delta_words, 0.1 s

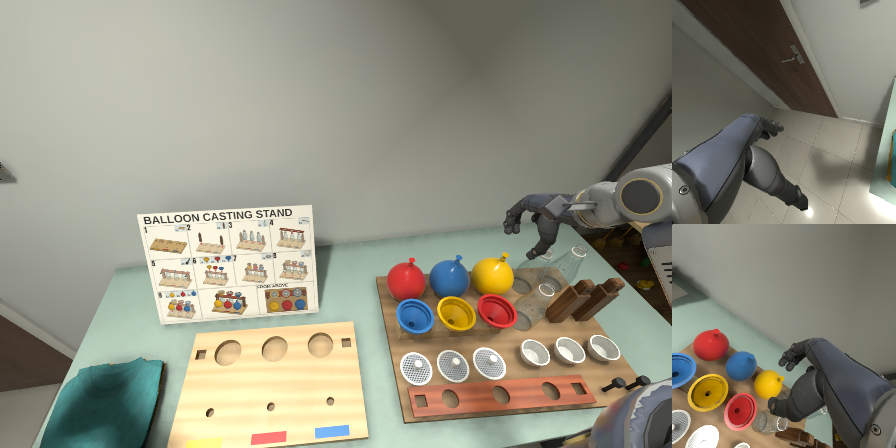R 363 425 386, 0 100 0, -11 0 99, 50, tips 15 15 124, 24 79 125, 7 80 125, -10 40 66, -21 39 59. L -693 301 -44, 0 100 0, 87 0 -49, 96, tips 15 12 123, 21 -106 124, 4 -106 125, -13 -107 122, -28 -104 102. Base. Camera 1546, 0 70 71, 100 0 0

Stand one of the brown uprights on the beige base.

R right 26 down 12 away 5 tipaway 0 open 1t500500500i500500500m500499500r500500499l501500500 L away 1 B500500500
